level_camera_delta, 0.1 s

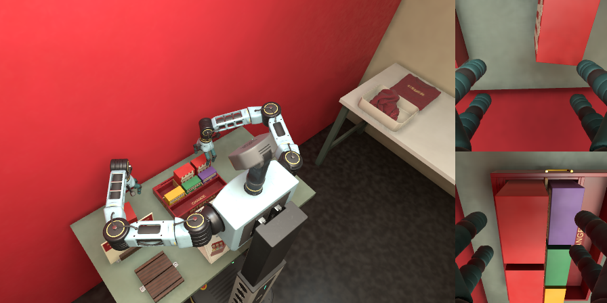R 2 1375 1058, -1 100 0, 65 0 -76, 77, tips 19 -47 131, 19 47 131, -19 47 131, -19 -46 131. L -341 1367 804, 0 100 1, -79 0 -62, 80, tips 19 48 131, 19 -48 131, -19 -48 131, -19 48 131. Base. Camera 1548, 7 78 62, 100 -9 0

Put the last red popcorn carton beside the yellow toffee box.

R508496502500500499501t500500500i500501500m500500500r500500500 L497498472499502499501t500500500i500500500m500500500r500500499 B500500500
